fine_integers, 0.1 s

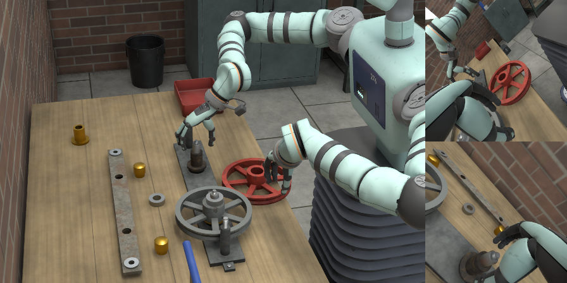R 513 -107 91, 0 0 -100, 100 1 0, 57, tips 13 4 105, 18 74 105, 4 74 105. L 372 143 123, 0 0 -100, -19 98 0, 39, tips 13 -14 104, 18 -65 105, 3 -64 105. Base. Camera 761 1247 970, -18 -83 -53, -98 21 0
51273,-10735,9130,-22105,-22309,15,5738,1304,431,10455,1772,7416,10530,352,7443,10531,37239,14302,12274,2976,-31270,-8,3857,1264,-1351,10398,1784,-6487,10498,330,-6450,10534,0,0,0

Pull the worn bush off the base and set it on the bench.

51458,-10812,9079,-22103,-22308,24,5782,1307,417,10453,1801,7462,10550,350,7422,10529,37401,14133,12231,2975,-31268,-5,3878,1248,-1344,10397,1789,-6493,10496,325,-6454,10538,8,4,0
